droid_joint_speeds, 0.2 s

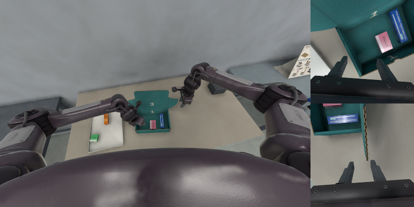R joints 66 43 -82 85 -77 -13 38, 499 -208 166, 0 7 -100, 100 0 0, 40. L joints 52 40 -85 107 -64 -39 114, 395 96 119, 18 -10 -98, -50 -87 0, 72. Torso joints 935. Base. Camera 125 -3 791, 52 -3 -85, -5 -100 0

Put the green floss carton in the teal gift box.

[0.01, -0.01, 0.00, 0.00, -0.01, 0.00, 0.01, 0.63, 0.09, 1.07, -0.26, 0.42, 0.68, 0.55, -1.55, 0.35, -0.004, 0.000, 0.000, 0.00]
